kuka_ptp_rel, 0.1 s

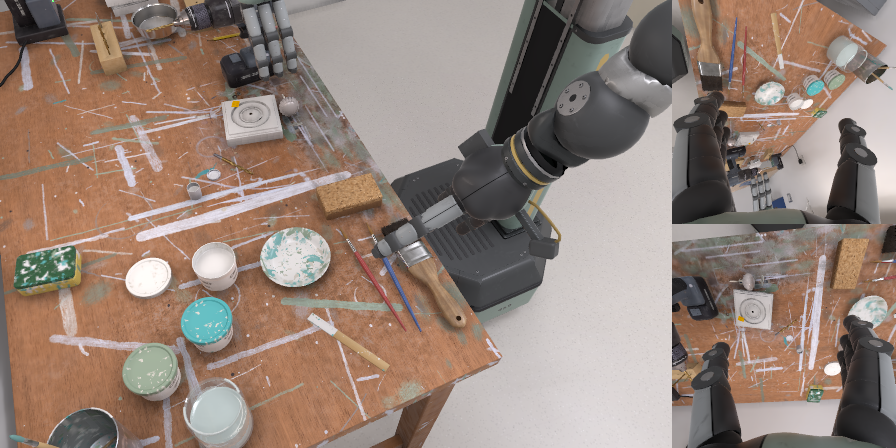R joints 115 3 -116 80 -70 29 75, 570 1 262, 0 0 -100, 0 100 0, 126, tips 0 -75 145, 23 74 147, 0 74 147, -23 74 147. L joints 18 97 -18 113 -54 11 -51, 516 438 268, 46 -29 -84, 88 29 38, 126, tips 0 76 145, 23 -74 147, 0 -74 147, -23 -74 147. Torso joints 767. Camera 761 731 788, -23 -53 -81, -91 41 0

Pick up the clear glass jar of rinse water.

R: PTP_REL {A1 -0.01, A2 -0.06, A3 -0.01, A4 -0.06, A5 -0.01, A6 0.02, A7 -0.01}
L: PTP_REL {A1 0.45, A2 -0.54, A3 -2.77, A4 -0.91, A5 4.24, A6 -0.91, A7 8.37}
